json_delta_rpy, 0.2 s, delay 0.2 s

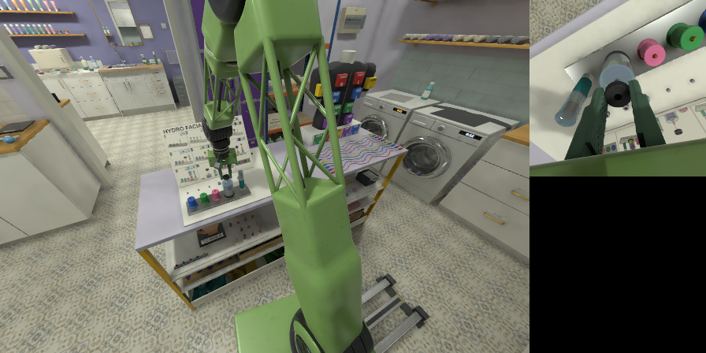R 654 175 977, 0 0 -100, 3 100 0, 28. Base. Head -16 40. Camera 22 172 1495, 74 -21 -64, -27 -96 0

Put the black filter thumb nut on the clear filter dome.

{"arm": {"position": {"x": 0.1, "y": -0.1, "z": -3.4}, "grip": 0.24}}
